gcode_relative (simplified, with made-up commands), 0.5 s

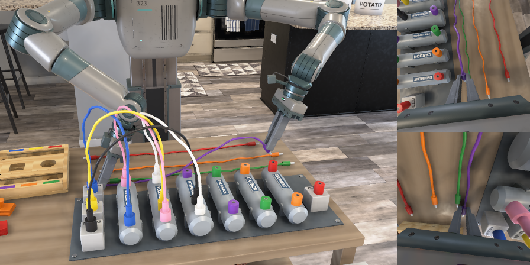R 596 -233 16, -1 -39 -92, 100 -2 0, 13. L 596 284 98, 1 -35 -94, -100 -2 0, 13. Base. Camera 1650 -176 692, -88 19 -44, 21 98 2

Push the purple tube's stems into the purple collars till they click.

T1 G91 G1 X-7.3 Y4.0 Z41.0 A17.3 B-0.4 C0.0 S0.0
T2 G91 G1 X3.0 Y-2.3 Z22.3 A-6.9 B-0.2 C0.0 S0.1
